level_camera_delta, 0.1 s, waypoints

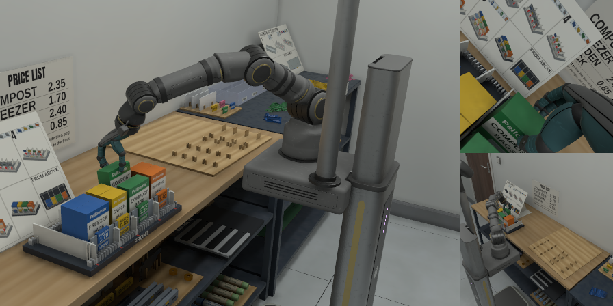R -269 593 1365, 13 99 -7, -89 15 43, 34, tips 13 16 104, 17 62 105, 3 62 105. Base. Camera 757, 2 36 93, 100 -6 0

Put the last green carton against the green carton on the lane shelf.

R502522499500500500486t502522494i500484496m500492498 B500501500
